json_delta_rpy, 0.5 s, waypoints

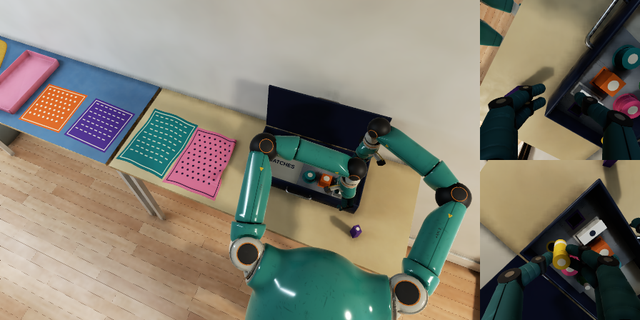R 565 -92 157, -1 0 -100, -71 71 0, 17, tips 0 -17 145, 12 17 147, -12 17 147. L 413 -40 128, 1 0 -100, 89 45 1, 43, tips 0 31 145, 12 -30 147, -12 -30 147. Base. Camera -173 132 1329, 47 17 -87, 27 -96 -4

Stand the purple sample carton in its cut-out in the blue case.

{"right": {"position": {"x": 36.8, "y": 4.0, "z": -18.1}, "rotation": {"roll": -0.1, "pitch": -0.6, "yaw": -0.7}, "grip": 0.02, "thumb": {"thumb_x": 0.0, "thumb_y": 9.6, "thumb_z": -3.3}, "index": {"index_x": 0.0, "index_y": -8.0, "index_z": -2.5}, "middle": {"middle_x": 0.0, "middle_y": -6.8, "middle_z": -2.9}}, "left": {"position": {"x": -69.7, "y": -78.6, "z": -4.6}, "rotation": {"roll": -0.2, "pitch": 0.2, "yaw": 2.1}, "thumb": {"thumb_x": 0.0, "thumb_y": 0.2, "thumb_z": -0.3}, "index": {"index_x": 0.0, "index_y": 0.2, "index_z": 0.0}, "middle": {"middle_x": 0.0, "middle_y": 0.2, "middle_z": 0.0}}}
